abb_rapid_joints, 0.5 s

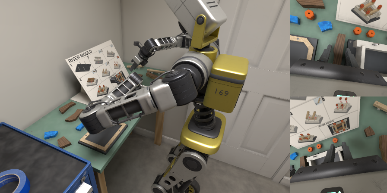R joints 75 53 -78 126 -133 85 75, 472 -188 153, 60 -3 -80, -5 -100 0, 24. L joints 61 29 -86 121 -150 94 89, 419 65 55, 55 2 -83, 3 -100 0, 45. Torso joints 454. Base. Camera -71 671 614, 39 -74 -55, -88 -48 2
T_ROB_R: MoveAbsJ [74.6,52.9,-78.5,126.0,-133.3,84.9,74.8], vmax, fine, tool0;
T_ROB_R: g_MoveTo 24.0;
T_ROB_L: MoveAbsJ [60.9,29.2,-85.8,121.0,-150.5,94.2,89.1], vmax, fine, tool0;
T_ROB_L: g_MoveTo 44.6;
Set_torso [454.0];
Set_base [0.0,0.0,0.0];

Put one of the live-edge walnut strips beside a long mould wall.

T_ROB_R: MoveAbsJ [77.4,65.2,-72.8,115.1,-122.8,77.8,58.0], vmax, fine, tool0;
T_ROB_L: MoveAbsJ [60.3,28.1,-86.9,119.6,-151.7,94.0,90.5], vmax, fine, tool0;
